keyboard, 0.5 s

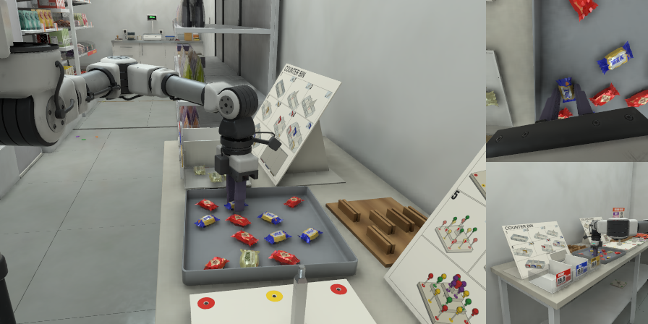R -10 378 767, -1 100 0, 47 0 -88, 27. Base. Camera 1247, 1 35 94, 100 -2 0

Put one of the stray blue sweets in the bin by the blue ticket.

> a3 r73 w27 q6 x3
